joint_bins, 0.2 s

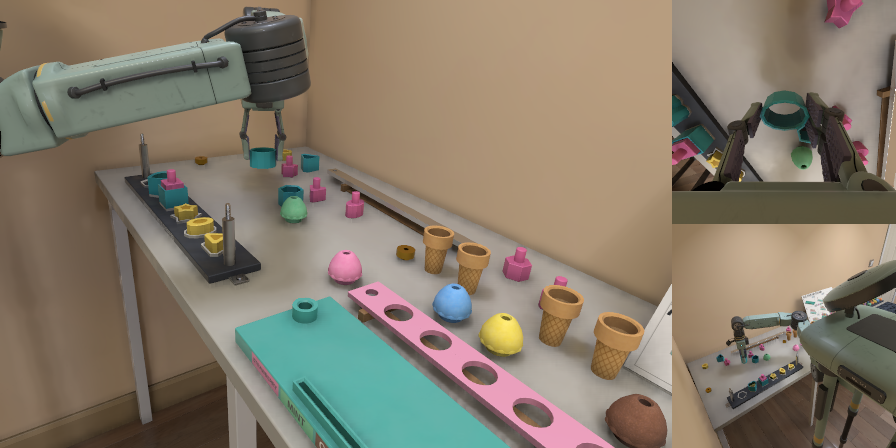R joints 26 103 -86 95 -77 93 1, 714 204 97, 1 1 -100, 93 -36 1, 54. Torso joints 617. Base. Camera 264 -677 370, 55 73 -41, 82 -58 6

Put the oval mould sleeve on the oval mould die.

152 132 141 160 136 131 124 96 128 128 128 128
